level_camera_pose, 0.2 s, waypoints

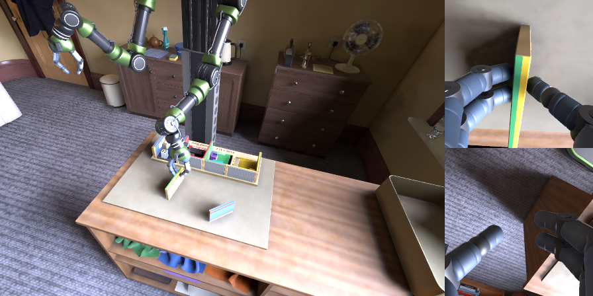R -675 447 964, 0 100 0, 95 0 31, 30, tips 0 -24 146, 12 23 146, -12 23 147. L -142 738 615, -11 98 -14, 93 5 -36, 12, tips 0 15 145, 12 -14 146, -12 -13 147. Base. Camera 825, 6 68 73, 100 -8 0
R331612491500600500595500531030t500500500i500500500m500500500 L465685404489598486593505464012t500500500i500500500m500500500 B500500500

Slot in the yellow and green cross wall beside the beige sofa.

R331612491500600499595500532029t500501500 L465685404489598486593505464000t500498500i500506500m500504499
